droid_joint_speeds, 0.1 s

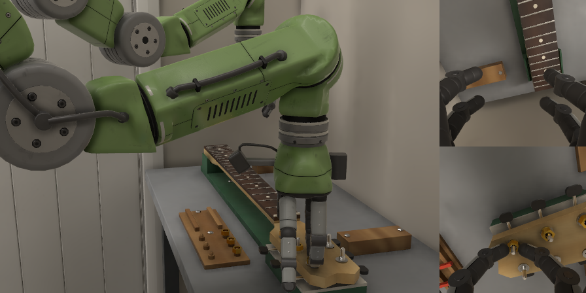R joints -13 -25 44 85 132 131 73, 398 -126 923, 0 0 -100, 30 95 0, 126, tips 18 -104 128, 18 103 128, -18 14 145, -18 -12 145. L joints 28 3 45 65 119 149 76, 482 412 1015, 0 0 -100, -97 26 0, 66, tips 19 41 146, 18 -41 146, -18 -41 146, -18 41 146. Torso joints 847. Base. Camera 159 -706 1222, 22 94 -24, 97 -23 0

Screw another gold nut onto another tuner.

[-0.08, 0.20, -0.30, 0.15, -0.07, 0.10, 1.80, 0.00, 0.000, 0.000, 0.000, 0.000, 0.000, 0.000, 0.000, 0.000, 0.000, 0.000, 0.000, 0.000, 0.00, 0.00, 0.00, 0.00, 0.00, 0.00, 0.00, 0.47, 0.000, 0.000, 0.000, 0.000, 0.000, 0.000, 0.000, 0.000, 0.000, 0.000, 0.000, 0.000, 0.000, 0.000, 0.000, 0.00]
